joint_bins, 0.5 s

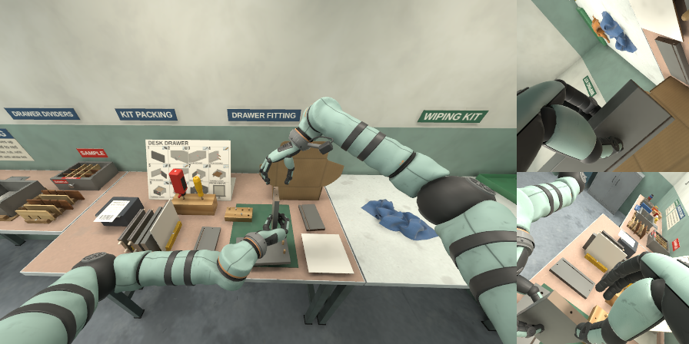R joints 84 39 -51 74 140 -98 -4, 511 -38 320, -15 1 -99, 3 100 0, 40, tips 13 13 104, 17 66 105, 3 66 105. L joints 51 35 -71 118 -8 -58 13, 478 -37 197, 98 -3 -17, 3 100 -2, 9, tips 13 -28 105, 18 -49 106, 3 -50 105. Torso joints 290. Base. Camera 126 3 631, 81 3 -59, 3 -100 0

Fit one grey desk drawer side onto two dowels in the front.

103 124 127 139 109 144 117 128 128 128 128 128 128 128 128 128 128 128 128 128 128 128 128 128 0 128 128 128 128 128 128 128 128 128 128 128 128 128
